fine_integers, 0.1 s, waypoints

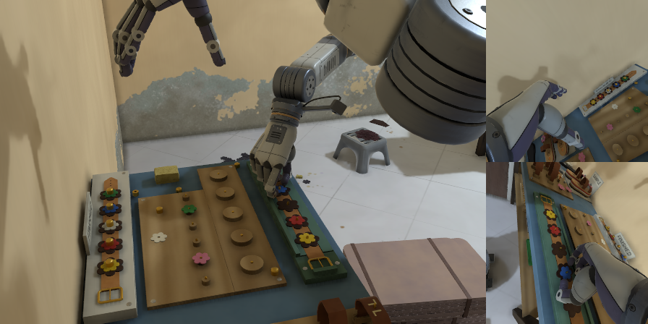R 422 -180 5, 0 0 -100, 57 82 0, 20, tips 18 23 107, 18 70 108, 7 45 63, -10 43 56, -22 42 51. L 611 28 355, 0 0 -100, -100 0 0, 96, tips 15 12 123, 21 -106 124, 4 -106 125, -13 -107 122, -28 -104 102. Base. Camera 608 659 546, -12 -87 -48, -99 14 -1
42202,-18047,544,9454,29914,0,1995,1753,2253,10699,1766,6992,10790,665,4505,6259,-1014,4341,5574,-2197,4201,5106,61124,2754,35497,22211,-22214,-3,9600,1512,1200,12309,2106,-10568,12422,400,-10623,12529,-1251,-10687,12155,-2812,-10441,10220,0,0,0

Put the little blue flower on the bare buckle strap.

42225,-18030,589,9360,29910,0,2083,1752,2256,10677,1759,7079,10817,669,4434,6336,-1027,4371,5553,-2158,4200,5106,61136,2754,35492,22208,-22218,-12,9600,1512,1198,12309,2106,-10568,12422,400,-10623,12529,-1251,-10687,12155,-2812,-10441,10220,-20,-11,0
